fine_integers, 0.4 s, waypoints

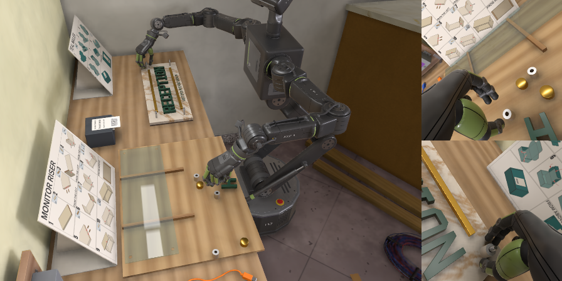R 562 -417 39, -2 2 -100, 87 49 -1, 29, tips 15 25 125, 23 69 126, 6 69 125, -10 40 64, -22 40 58. L 385 556 93, 0 -2 -100, -100 0 0, 33, tips 15 -23 124, 24 -71 126, 7 -71 125, -10 -40 66, -22 -39 59. Base. Camera 598 1362 984, -17 -74 -65, -98 21 1
56167,-41738,3864,-15788,-26863,-89,2871,1478,2499,12452,2331,6885,12570,575,6856,12535,-989,4023,6431,-2173,3986,5792,38529,55582,9306,22132,-22080,151,3269,1488,-2312,12415,2353,-7067,12562,671,-7093,12538,-1011,-4027,6589,-2161,-3923,5937,0,0,0

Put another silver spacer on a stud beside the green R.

56240,-41702,6842,-15787,-26864,-88,2872,1477,2441,12454,2325,6876,12572,573,6862,12532,-990,4024,6562,-2132,3939,5923,38522,55579,9311,22131,-22081,152,3258,1503,-2335,12491,2348,-7016,12557,665,-7026,12604,-1015,-4029,6565,-2087,-3936,5885,-5,13,1
